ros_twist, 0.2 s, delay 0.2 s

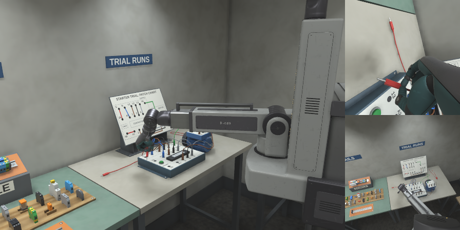R 660 11 113, -20 -42 -89, 97 2 -23, 0, tips 18 40 103, 20 52 103, 7 33 76, -8 29 69, -17 30 61. Base. Camera -24 1166 667, 41 -87 -26, -91 -42 -1

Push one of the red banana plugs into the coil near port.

twist: {linear: {x: -0.147, y: -0.069, z: 0.033}, angular: {x: -0.68, y: -0.09, z: -0.95}}
gripper: {position: 0.000}
thumb: {thumb_x: 0.000, thumb_y: 0.000, thumb_z: 0.000}
index: {index_x: -0.002, index_y: -0.005, index_z: -0.005}
middle: {middle_x: 0.000, middle_y: -0.001, middle_z: -0.009}
ring: {ring_x: 0.004, ring_y: 0.000, ring_z: -0.010}
little: {little_x: -0.001, little_y: -0.001, little_z: -0.007}
cmd_vel: {linear: {x: 0.000, y: 0.000}, angular: {z: 0.00}}
